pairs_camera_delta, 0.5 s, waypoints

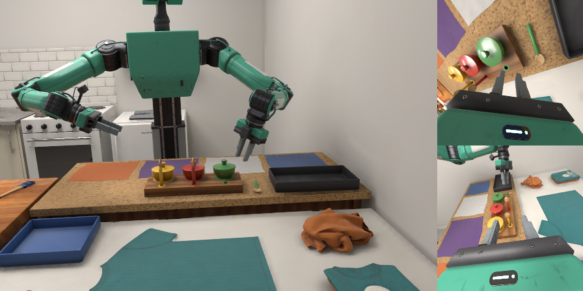R -345 -53 1281, 92 38 14, 5 24 -97, 50. L 84 36 1347, -31 89 34, 74 45 -50, 24. Base. Camera 503, -3 -97 -25

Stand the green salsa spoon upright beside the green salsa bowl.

R: position x=+0 y=+0 z=+0 | L: position x=+32 y=+7 z=+10 rotation rx=+18.1 ry=-15.1 rz=-25.1 | base forward=+0 left=+0 turn_left=+0.0
